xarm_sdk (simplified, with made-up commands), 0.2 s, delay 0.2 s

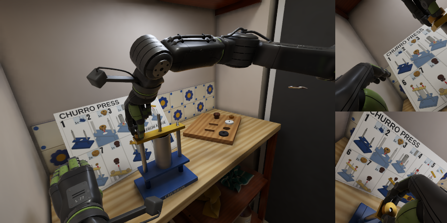R 492 165 216, 1 1 -100, 97 -26 1, 20, tips 15 31 124, 24 63 125, 6 67 125, -10 43 56, -22 41 51. L 511 320 131, 76 -14 -64, -63 11 -77, 96, tips 15 12 123, 21 -106 124, 4 -106 125, -13 -107 122, -28 -104 102. Base. Camera 143 383 407, 68 -66 -32, -72 -69 -9
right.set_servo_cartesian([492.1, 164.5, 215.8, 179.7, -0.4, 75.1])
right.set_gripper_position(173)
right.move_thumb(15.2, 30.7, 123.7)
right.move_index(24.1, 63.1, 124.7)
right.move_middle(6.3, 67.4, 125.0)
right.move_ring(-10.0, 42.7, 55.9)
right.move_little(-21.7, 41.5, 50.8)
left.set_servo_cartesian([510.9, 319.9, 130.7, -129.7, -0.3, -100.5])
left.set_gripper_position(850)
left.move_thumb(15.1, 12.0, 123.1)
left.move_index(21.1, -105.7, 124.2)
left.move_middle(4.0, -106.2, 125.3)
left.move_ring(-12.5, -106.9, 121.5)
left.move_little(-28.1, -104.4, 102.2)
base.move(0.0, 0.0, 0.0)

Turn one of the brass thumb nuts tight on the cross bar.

right.set_servo_cartesian([491.5, 161.3, 216.6, 179.7, -0.4, 71.2])
right.set_gripper_position(43)
right.move_thumb(19.0, 63.2, 108.9)
right.move_index(21.2, 47.5, 118.9)
right.move_middle(5.0, 49.9, 117.1)
right.move_ring(-10.4, 42.2, 56.4)
right.move_little(-21.3, 41.5, 50.8)
left.set_servo_cartesian([510.7, 319.3, 131.1, -129.7, -0.2, -100.5])
